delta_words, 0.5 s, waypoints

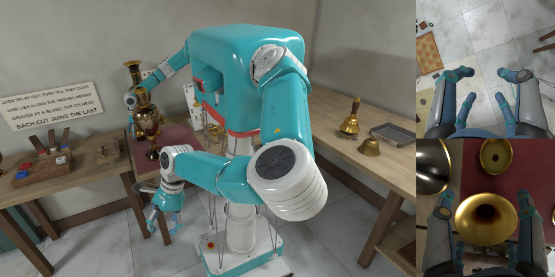R -487 678 1229, 0 100 0, -18 0 -98, 126, tips 0 -73 123, 73 0 123, 0 73 123, -73 0 123. L -171 531 421, -32 94 -12, -72 -16 68, 56, tips 0 35 123, 34 0 123, 0 -34 123, -34 0 123. Base. Camera 735, -5 53 85, 100 9 0

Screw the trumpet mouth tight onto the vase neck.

R down 21 tipaway 0t500500499i500500500m500500500r500500500 L right 0 open 1t500500500i500500500m500500500r500500500
